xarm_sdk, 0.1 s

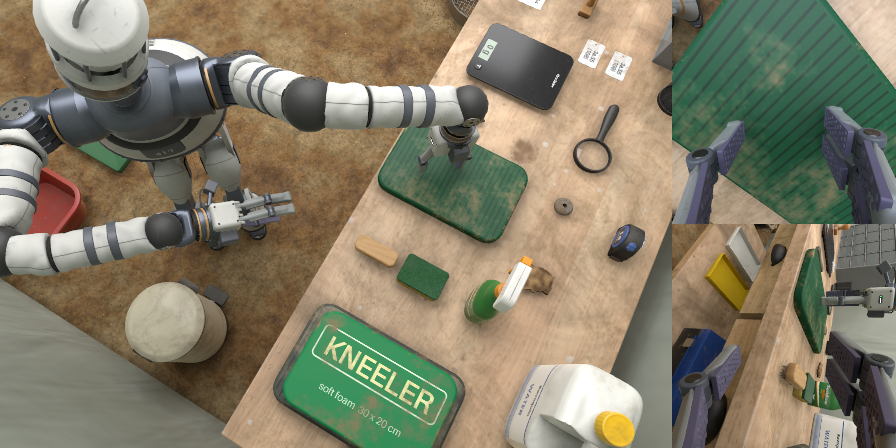R 323 226 59, -7 91 -40, 6 40 91, 77. L 298 588 39, 0 0 -100, 0 100 0, 70. Camera 658 263 1001, -28 7 -96, 26 97 -1
right.set_servo_cartesian([323.0, 226.0, 59.0, 113.7, -4.6, -177.9])
right.set_gripper_position(542)
left.set_servo_cartesian([298.2, 588.5, 38.7, -180.0, 0.1, -180.0])
left.set_gripper_position(495)

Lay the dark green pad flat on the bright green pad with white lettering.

right.set_servo_cartesian([316.1, 257.9, 33.0, 103.3, -2.7, -180.7])
right.set_gripper_position(506)
left.set_servo_cartesian([298.1, 588.7, 38.9, -180.0, 0.1, -180.0])
